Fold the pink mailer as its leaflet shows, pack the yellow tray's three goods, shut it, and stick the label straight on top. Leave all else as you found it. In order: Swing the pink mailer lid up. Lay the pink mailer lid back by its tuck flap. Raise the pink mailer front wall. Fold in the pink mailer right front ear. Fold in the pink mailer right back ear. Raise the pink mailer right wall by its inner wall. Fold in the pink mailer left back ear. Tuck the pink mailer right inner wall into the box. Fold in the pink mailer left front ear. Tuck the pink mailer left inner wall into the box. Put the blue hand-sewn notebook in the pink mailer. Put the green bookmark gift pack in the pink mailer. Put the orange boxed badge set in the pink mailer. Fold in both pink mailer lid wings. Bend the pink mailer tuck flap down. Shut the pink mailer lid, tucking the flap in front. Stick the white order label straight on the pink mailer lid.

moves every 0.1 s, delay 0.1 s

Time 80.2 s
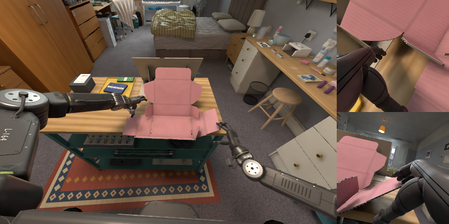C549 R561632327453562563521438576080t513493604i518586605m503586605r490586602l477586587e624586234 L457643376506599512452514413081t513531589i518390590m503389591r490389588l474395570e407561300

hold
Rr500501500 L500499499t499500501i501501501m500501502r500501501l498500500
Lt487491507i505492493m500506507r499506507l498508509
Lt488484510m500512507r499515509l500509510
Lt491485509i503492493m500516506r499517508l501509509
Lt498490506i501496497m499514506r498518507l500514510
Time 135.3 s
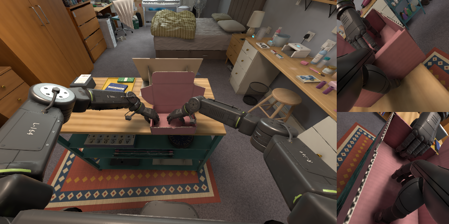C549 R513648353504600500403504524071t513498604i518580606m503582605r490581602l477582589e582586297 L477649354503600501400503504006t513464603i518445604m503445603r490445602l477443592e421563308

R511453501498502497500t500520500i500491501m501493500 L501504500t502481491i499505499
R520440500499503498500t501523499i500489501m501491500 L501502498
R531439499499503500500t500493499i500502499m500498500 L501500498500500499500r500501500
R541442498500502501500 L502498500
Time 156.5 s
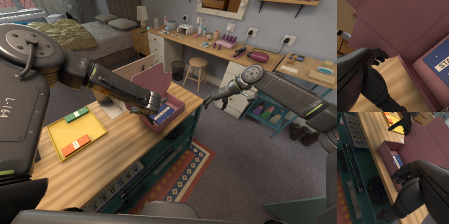C549 R555609348500600500401500515064t513501604i518578605m504578605r490579602l477579590e608567281 L468622342500600501573501431081t512525595i518398596m504396596r489396594l476403579e428531307

L433509470
L429511480499501500500e442508473
L427513490e432521465
L427513498499501500500e433529459
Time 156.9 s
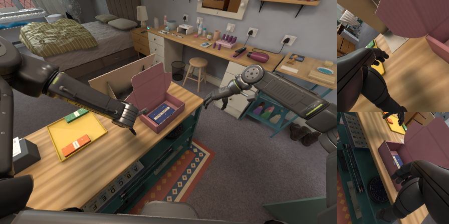C549 R555609348500600500401500515064t513501604i518578605m504578605r490579602l477579590e608567281 L448625331501600501572500430081t512525595i518398596m504396597r489396594l476402578e410530300

L428512510e440532456
L431509521e452532458
L433508529e462533462
L434507534e472531469
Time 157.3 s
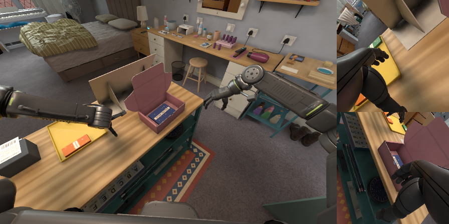C549 R556609348500600500401500515064t513501604i518578605m504578605r490579602l477579590e609567281 L426628333501600500571499430081t512525595i518398596m504396597r489396594l476402578e388540285

L433507537e479529474
L433506538e487525483
L433506538e492523489
Re502502497 L434506538e497519496
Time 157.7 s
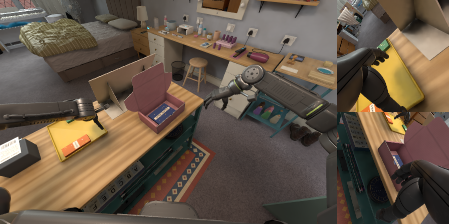C549 R556609348500600500401500515064t513501604i518578605m504578605r490579602l477579590e609567281 L405630345501600499571499430081t512525595i518398596m504396597r489396594l476402578e380550275

L435507538
L436506538
L436506539
L436506539
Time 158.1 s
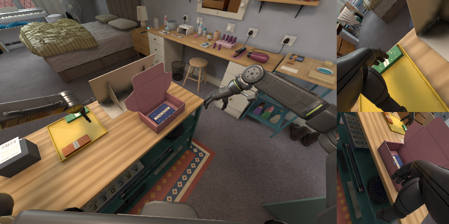C549 R556609348500600500401500515064t513501604i518578605m504578605r490579602l477579590e609567281 L384632356501600499571499430081t512525595i518398596m504396597r489396594l476402578e380555275

L436506540
L437506541502501501500
L452505532
L472504520
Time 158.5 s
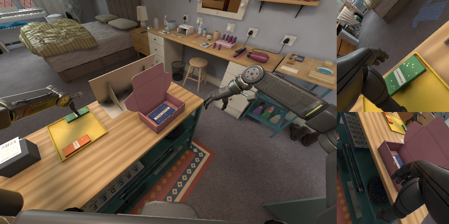C549 R556609348500600500401500515064t513501604i518578605m504578605r490579602l477579590e609567281 L363634368501600499571498429081t512525595i518398596m504396597r489396594l476402578e386561284

hold
hold
hold
hold
